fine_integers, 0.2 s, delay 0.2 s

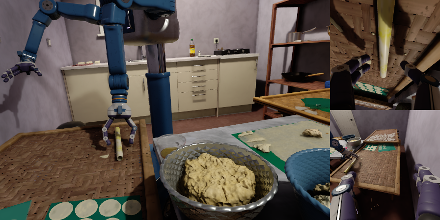R 599 -317 248, 50 79 -37, 84 -54 -3, 126, tips 0 -75 146, 12 74 147, -12 74 147. L 537 275 -1, 35 22 -91, -75 64 -13, 68, tips 0 44 146, 12 -42 147, -12 -42 147. Camera 989 829 321, -78 -56 -29, -57 82 -6
59852,-31727,24824,-19625,-10376,-13062,12610,0,-7489,14559,1152,7366,14673,-1151,7366,14673,53662,27479,-127,-11736,24550,714,6839,0,4366,14596,1152,-4209,14747,-1152,-4157,14699

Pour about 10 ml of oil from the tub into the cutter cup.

59826,-31703,24822,-19625,-10379,-13062,12610,0,-7487,14560,1151,7360,14675,-1152,7360,14675,53132,31089,4846,-11716,24495,1125,12435,0,7125,14576,1151,-7055,14664,-1151,-7031,14635
